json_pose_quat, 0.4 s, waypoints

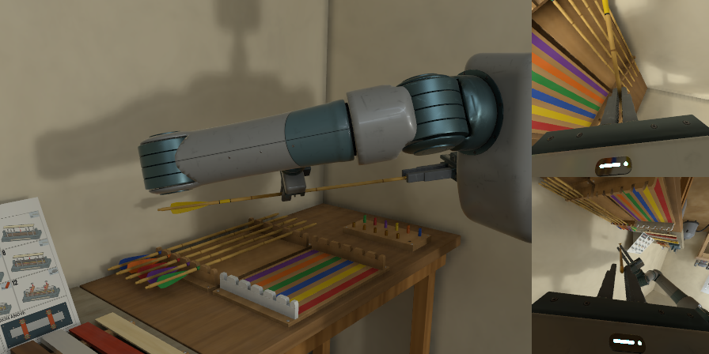R 541 -94 250, 24 97 -10, -97 23 -10, 20. L 625 226 211, 72 -25 -65, 65 -9 76, 7. Base. Camera -620 803 581, 90 -38 -23, -39 -92 0
{"right": {"position": [0.541, -0.094, 0.250], "rotation": [0.549, -0.488, 0.560, 0.384], "gripper": 0.020}, "left": {"position": [0.625, 0.226, 0.211], "rotation": [0.357, 0.705, 0.571, 0.222], "gripper": 0.007}, "base": [0.000, 0.000, 0.000]}

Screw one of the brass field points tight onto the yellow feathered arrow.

{"right": {"position": [0.542, -0.094, 0.249], "rotation": [0.671, -0.703, 0.230, 0.052]}, "left": {"position": [0.624, 0.227, 0.210], "rotation": [0.276, 0.737, 0.596, 0.156], "gripper": 0.000}}
